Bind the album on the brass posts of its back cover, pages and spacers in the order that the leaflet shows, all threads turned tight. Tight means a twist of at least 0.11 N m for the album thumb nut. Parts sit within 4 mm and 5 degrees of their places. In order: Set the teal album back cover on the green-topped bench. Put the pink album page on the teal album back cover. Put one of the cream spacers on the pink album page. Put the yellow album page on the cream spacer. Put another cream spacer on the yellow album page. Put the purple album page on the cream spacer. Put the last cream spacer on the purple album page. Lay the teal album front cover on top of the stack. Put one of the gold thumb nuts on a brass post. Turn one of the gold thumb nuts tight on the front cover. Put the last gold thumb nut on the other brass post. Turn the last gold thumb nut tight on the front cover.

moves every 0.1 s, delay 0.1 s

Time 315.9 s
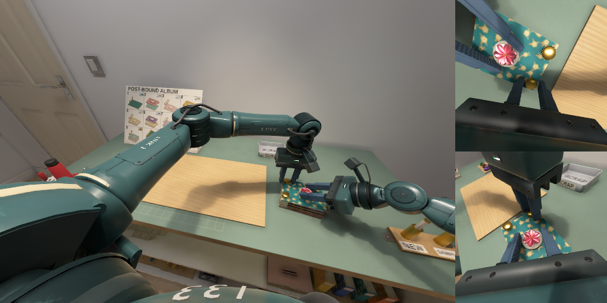C536 R566602334440556557568500573040e627551236 L555602346500600500400500503030e481543335 E529536

L500500500500448500500
L500500499500448500500
L499500500500448500500
L500500500500448500500
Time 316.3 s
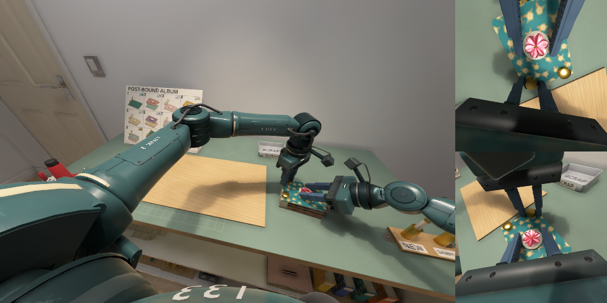C536 R566602334440556557568500573040e627551236 L555602346500600500432500427030e481543335 E529536

L500500500500448500500
L500500500500459500500
L500500500500479500500
hold
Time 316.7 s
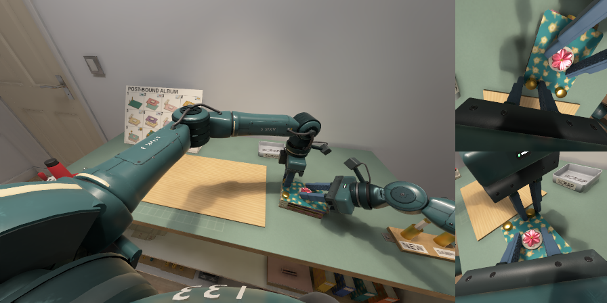C536 R566602334440556557568500573040e627551236 L555602346500600500481500402030e481543335 E529536

hold
L500500500500501500495
hold
L500500500500500500495
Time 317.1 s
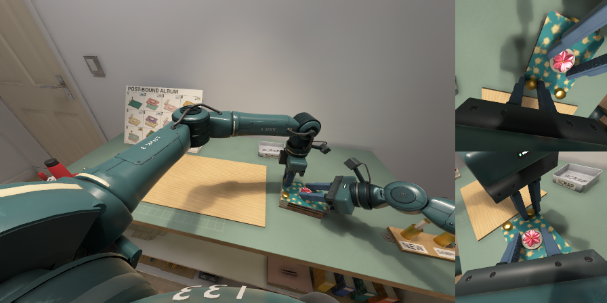C536 R566602334440556557568500573040e627551236 L555602346500600500481500402025e481543335 E529536

hold
L500500500500500500495
hold
L500500500500503500495
L500500500500521500500
L500499500500540500500
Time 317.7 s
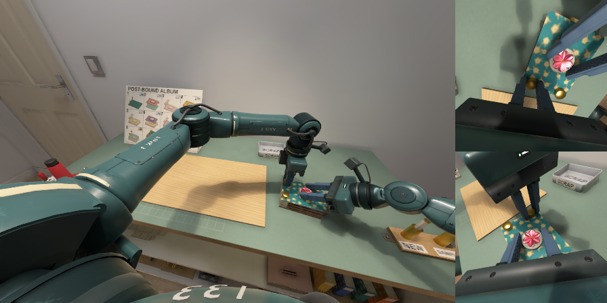C536 R566602334440556557569500573040e627551236 L555602346500600500477500403021e481543335 E529536

L500499500500550500500
L500500500500552500500
L500500500500553500500
L500500500500553500500
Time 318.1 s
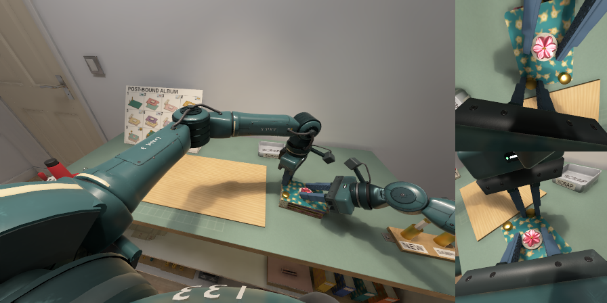C536 R566602334440556557569500573040e627551236 L555602346500600500419500441022e481543335 E529536

L500500500500553500500
L500500500500553500500
L500500500500553500500
L500500500500553500500
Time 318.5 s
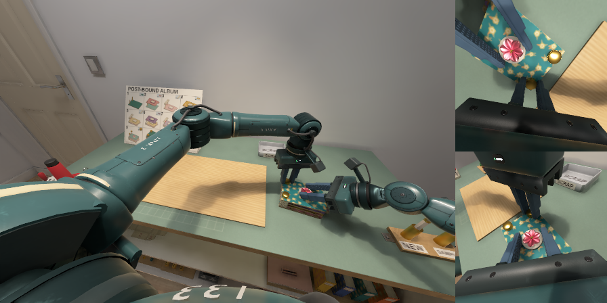C536 R566602334440556557569500573040e627551236 L555602346500600500401500513022e481543335 E529536

L500500500500553500500
L500500500500552500500
L500500500500552500500
L500500500500550500500
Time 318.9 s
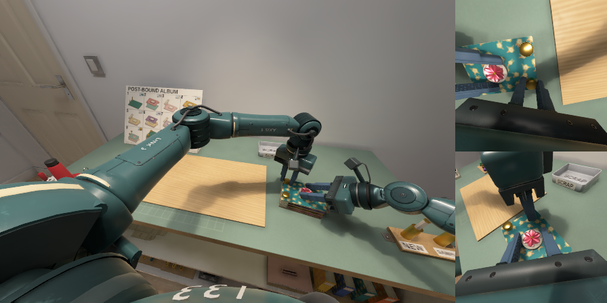C536 R566602334440556557569500573040e627551236 L555602346500600500436500577022e481544335 E529536

L500500500500532500500
L499500500500513500500
hold
hold
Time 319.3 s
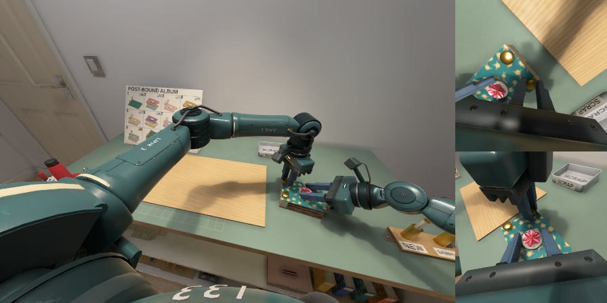C536 R566602334440556557569500573040e627551236 L555602346500600500469500595021e480544335 E529536

R500500500500500500514 L500500500500500500513
hold
hold
hold
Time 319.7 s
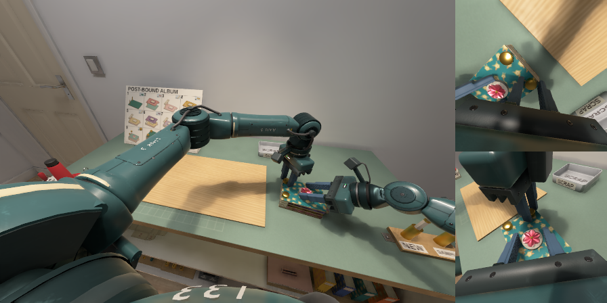C536 R566602334440556557569500573052e627551236 L555602346500600500469500595033e480544335 E529536

R501499499 L500499500
R502496498 L500493500
R503492497 L500486500500499500500
R506487495 L499477499500495500500
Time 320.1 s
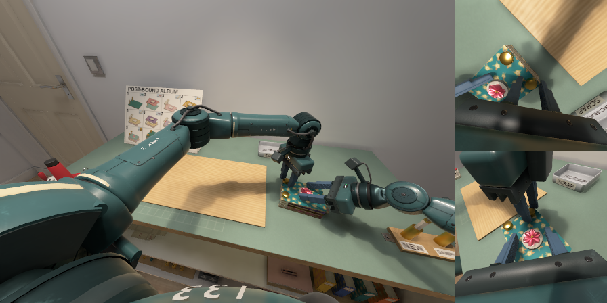C536 R567601333440556557568500573054e627551235 L555600346500600500469500595034e480542335 E529536

R508483492 L497472498500490501500
R510479490 L491468495500487501500
R512476489 L485467490500485500500e485481504
R512476488 L478470486500484500500e476481505
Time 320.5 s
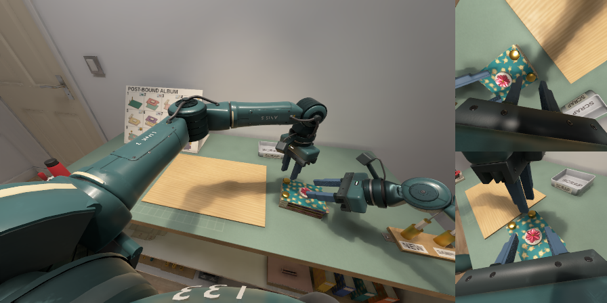C536 R571593330440556557569500573054e630547230 L552588345500600500456500590034e477536336 E529536

R513476488 L474476484500484500500
R513477487 L473482484499486500500
R513477488 L477484486499488500500
R511479489e503490487 L483489489500491501500
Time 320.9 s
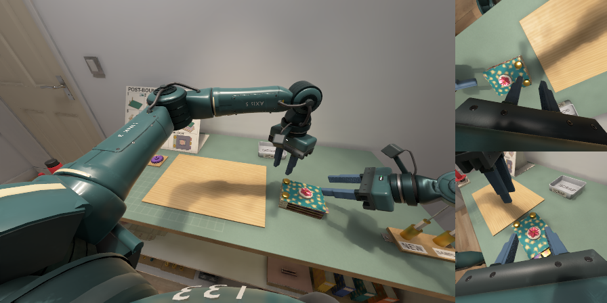C536 R576583325440556557569500573054e632544222 L542579338501600500437500578034e466531337 E529536

R510483491 L489493493500495501500
R507487493 L494497497
R505492495 L498499499499499500500
hold
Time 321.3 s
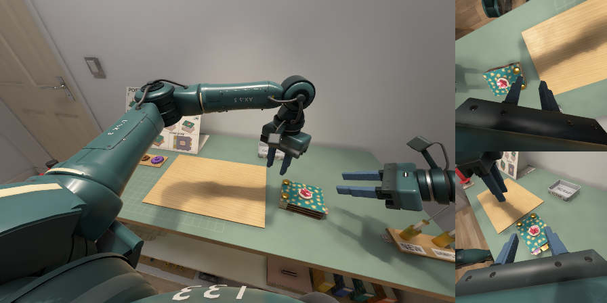C536 R576579319440556557569500573054e628543216 L534578333500600500433500574034e460531336 E529536

hold
hold
hold
hold
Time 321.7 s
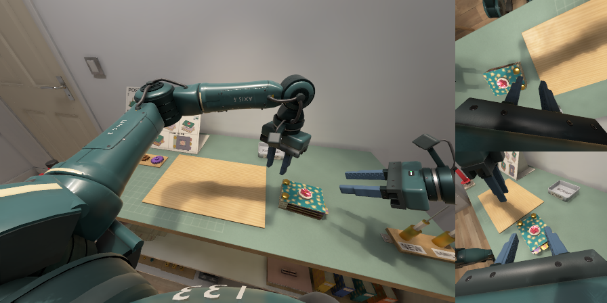C536 R576578319440556557569500573054e628543216 L534578333500600500432500573034e460531336 E529536

hold
hold
hold
hold
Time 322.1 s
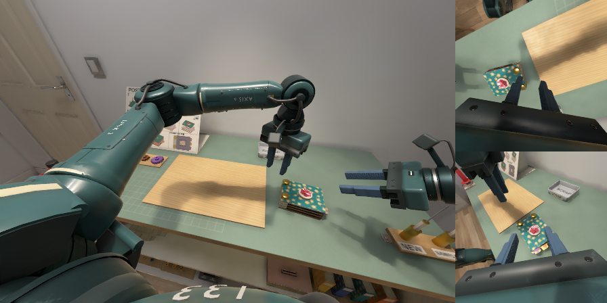C536 R576578319440556557569500573054e628543216 L534578333500600500432500574034e460531336 E529536

hold
hold
hold
hold
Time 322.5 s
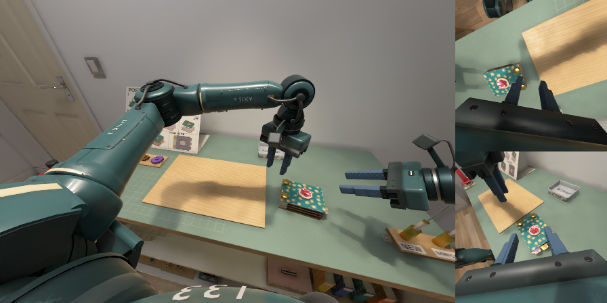C536 R576578319440556557569500573054e628543216 L534578333500600500432500574034e460531336 E529536

done
